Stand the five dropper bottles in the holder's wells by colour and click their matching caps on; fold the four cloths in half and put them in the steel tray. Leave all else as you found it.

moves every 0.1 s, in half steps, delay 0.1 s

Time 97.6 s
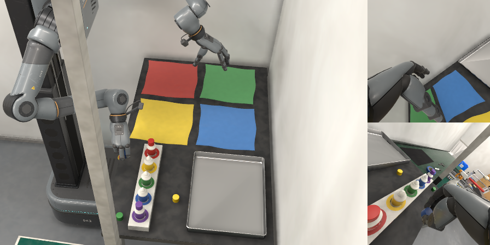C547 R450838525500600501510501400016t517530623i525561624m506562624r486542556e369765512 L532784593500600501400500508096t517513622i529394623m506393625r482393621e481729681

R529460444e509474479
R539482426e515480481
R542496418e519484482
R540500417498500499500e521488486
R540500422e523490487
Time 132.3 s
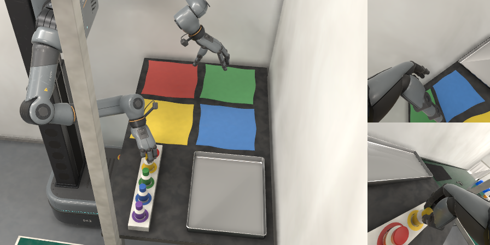C547 R472844525500600500543500410015t516530623i525561624m506563625r486542556e384769510 L532784593500600501400500508096t517513622i529394623m506393625r482393621e481729681

R497518500
R498520499
R498522499
R500524500t502526490
R500526500
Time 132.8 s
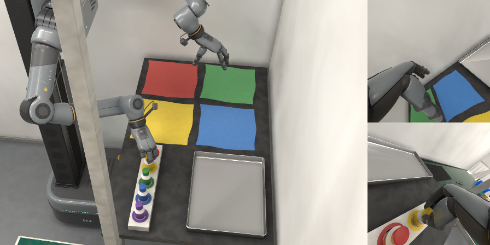C547 R472845525500600499543499410015t517530623i525560624m506562624r486542556e384770511 L531784593500600500400500508096t517513622i529394623m506393625r482393621e481729681

hold
R497526500
hold
hold
R497526500
hold
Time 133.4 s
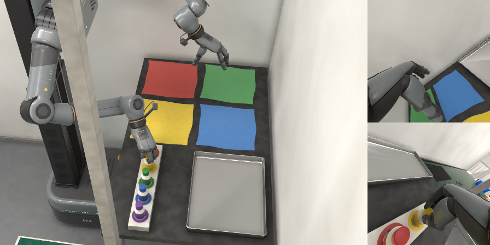C547 R473845525501600499543499410014t517530623i525559624m506562623r486542556e384770511 L531784593500600500400500508096t517513622i529394623m506393625r482393621e481729681

hold
R501508498502500501500
R497512500
R497512500
R496504502
R499500502
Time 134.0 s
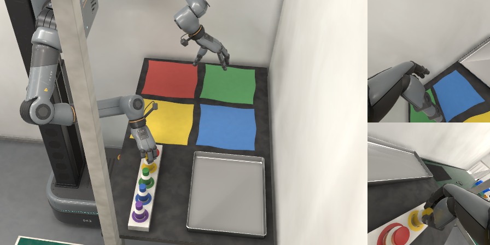C547 R473845525500600499543499410015t517530623i525559624m506562624r486542556e383770511 L532784593500600501400500508096t517513622i529394623m506393625r482393621e481729681

R500496500
R500494500
R500494500
hold
hold
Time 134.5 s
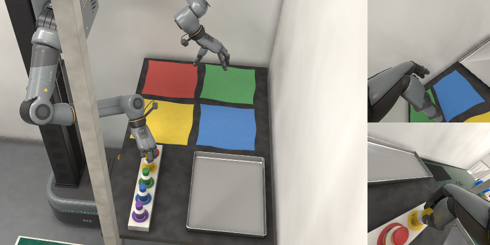C547 R472844525500600500543500410015t516530623i525560624m506563624r486542556e383770511 L532784593500600501400500507096t517513622i529394623m506393625r482393621e481729681

hold
R500502500
R500504500
R499504502
R499502502
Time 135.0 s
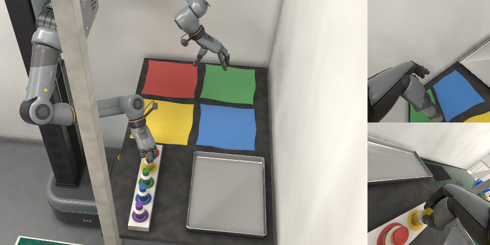C547 R472844525500600500543500410015t516530623i525560624m506563624r486542556e383770511 L532784593500600501400500508096t517513622i529394623m506393625r482393621e481729681

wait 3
R500502500
hold
hold
R500502500t503520494i499491497m500490496
Rt501507498i500497499m500496499
Rt500499500i500501500m500501500
Rt500499500i500501500
Rt500499500i500502500m500502500
R500502500t500499500i500503500m500502500
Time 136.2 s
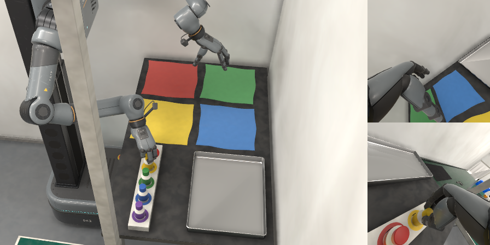C547 R472845525500600500543500410019t516527623i525561624m506565624r486542556e383770511 L532784593500600501400500508096t517513622i529394623m506393625r482393621e481729681

Rt500495500i501508500m500506500r500499502
Rt500489500i501512500m500511500r500499505
Rt501491500i501511500m500508500r500500506
Rt501495500m500505500r500499505
Rr500499505
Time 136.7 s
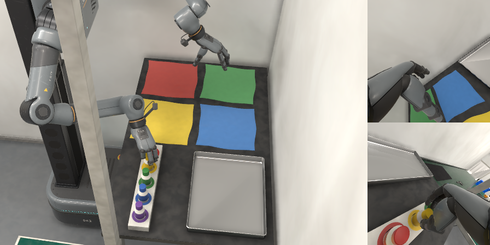C547 R472845525500600500543500410040t517518623i526574624m506575624r487541562e383770511 L532784593500600501400500508096t517513622i529394623m506393625r482393621e481729681

Rt500501500r500499504
hold
Rr500500502
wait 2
R500490500
R500480500
